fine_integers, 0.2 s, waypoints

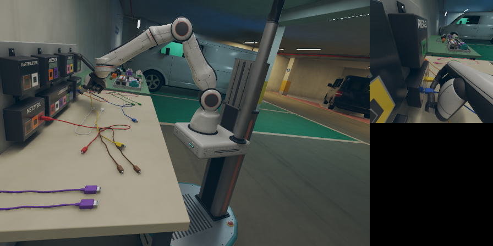R 639 -448 907, 49 -26 -83, -39 -92 6, 1, tips 23 51 154, 26 82 157, 9 64 89, -14 62 79, -31 60 72. Base. Camera 689 812 1210, -50 -81 -31, -86 47 18
63863,-44754,90659,27994,-5380,8268,86,2316,5112,15423,2557,8224,15707,915,6432,8863,-1408,6165,7926,-3126,5973,7174,0,0,0

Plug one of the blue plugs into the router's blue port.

63612,-44575,90914,28133,-5000,8179,242,2316,4912,15423,2551,8317,15699,912,6434,8853,-1416,6153,7874,-3062,5974,7192,7,-3,0
